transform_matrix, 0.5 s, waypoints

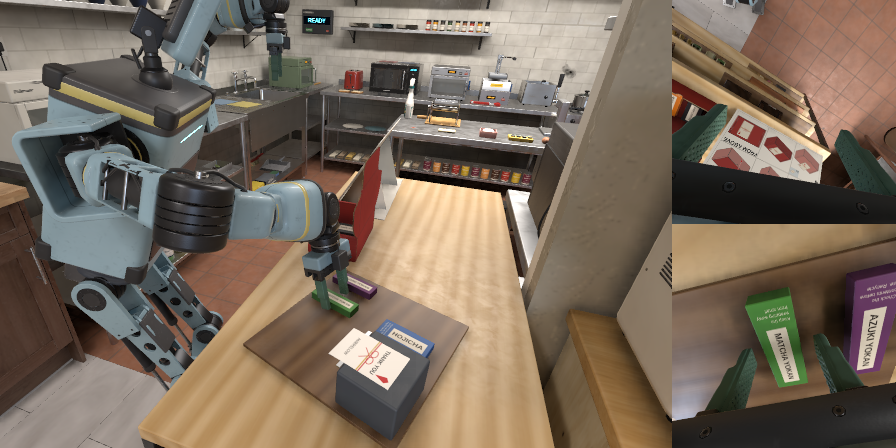R 507 -272 31, 20 -17 -97, 63 78 -1, 59. L 324 372 430, 0 0 -100, 0 100 0, 110. Base. Camera 461 -920 559, 6 88 -47, 100 -4 4
right matrix: -0.755 0.626 0.195 0.507 0.603 0.779 -0.169 -0.272 -0.258 -0.010 -0.966 0.031; gripper: 0.059
left matrix: -1.000 -0.001 0.001 0.324 -0.001 1.000 0.000 0.372 -0.001 0.000 -1.000 0.430; gripper: 0.110
base: 0.000 0.000 0.000

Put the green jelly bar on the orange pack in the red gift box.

right matrix: -0.752 0.627 0.203 0.507 0.602 0.779 -0.176 -0.272 -0.268 -0.010 -0.963 0.022; gripper: 0.023
left matrix: -1.000 -0.001 0.000 0.324 -0.001 1.000 0.000 0.372 0.000 0.000 -1.000 0.430
